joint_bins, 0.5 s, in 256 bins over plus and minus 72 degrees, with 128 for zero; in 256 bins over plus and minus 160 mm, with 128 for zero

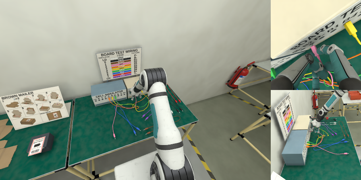R joints 8 51 89 34 9 138, 778 -82 938, 54 1 -84, -84 -3 -54, 39, tips 0 28 100, 11 1 143, 16 22 109, -16 22 108, -11 0 143. Torso joints 780. Base. Camera 21 160 1731, 69 -24 -68, -32 -95 0

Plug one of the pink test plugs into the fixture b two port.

128 128 129 130 128 125 64 128 128 128 128 128 128 128 128 128 128 128 128 128 128 128 128 128 128 128
